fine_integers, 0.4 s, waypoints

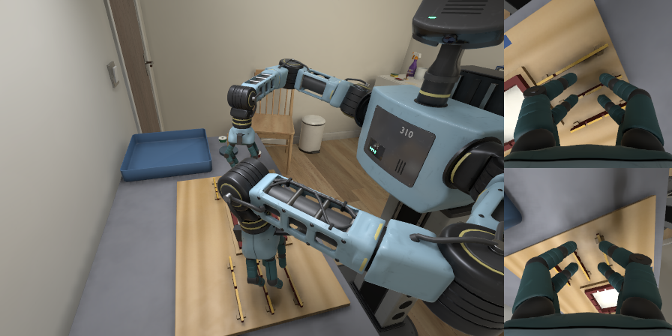R 468 -228 75, 2 6 -100, -94 35 0, 30, tips 19 -23 131, 19 23 131, -19 23 131, -19 -23 131. L 485 174 63, -23 12 -97, 47 88 0, 30, tips 19 23 131, 19 -23 131, -19 -23 131, -19 23 131. Base. Camera 601 464 518, -20 -81 -55, -97 23 2
46766,-22781,7515,-17587,25402,555,2959,1856,-2299,13100,1857,2280,13128,-1857,2281,13128,-1857,-2325,13115,48459,17397,6282,-6999,-27965,-934,2988,1857,2321,13075,1857,-2287,13070,-1857,-2289,13070,-1857,2288,13071,0,0,0

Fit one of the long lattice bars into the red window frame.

47170,-23828,7098,-20832,22699,838,2981,1856,-2243,13110,1857,2259,13138,-1857,2260,13138,-1857,-2358,13139,48340,18091,5665,-17856,-22398,-2997,2980,1857,2331,13050,1857,-2369,13152,-1857,-2369,13152,-1857,2368,13153,-4,-13,3
